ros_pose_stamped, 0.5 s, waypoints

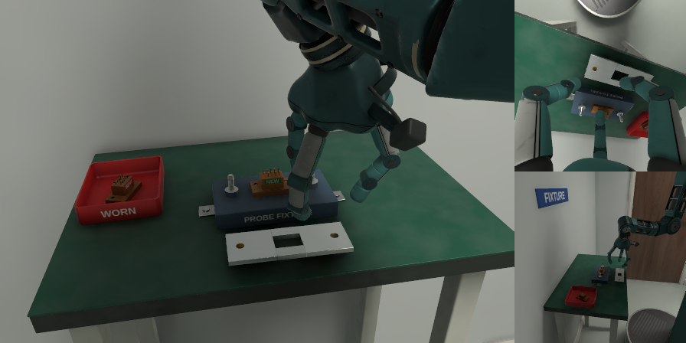R 299 221 80, 8 15 -99, -33 94 12, 68, tips 0 -42 152, 37 21 153, -37 21 152. Base. Camera -102 129 326, 81 34 -48, 37 -93 -4
pose: {position: {x: 0.2987, y: 0.2211, z: 0.0797}, orientation: {x: -0.165, y: 0.983, z: 0.068, w: 0.050}}
gripper: {position: 0.0683}
thumb: {thumb_x: 0.0000, thumb_y: -0.0421, thumb_z: 0.1524}
index: {index_x: 0.0368, index_y: 0.0213, index_z: 0.1528}
middle: {middle_x: -0.0370, middle_y: 0.0214, middle_z: 0.1522}
base: {forward: 0.0000, left: 0.0000, turn_left: 0.000}

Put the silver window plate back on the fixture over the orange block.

pose: {position: {x: 0.2885, y: 0.2102, z: 0.0568}, orientation: {x: -0.256, y: 0.967, z: 0.002, w: 0.002}}
gripper: {position: 0.0688}
thumb: {thumb_x: 0.0000, thumb_y: -0.0422, thumb_z: 0.1524}
index: {index_x: 0.0369, index_y: 0.0214, index_z: 0.1527}
middle: {middle_x: -0.0367, middle_y: 0.0215, middle_z: 0.1529}
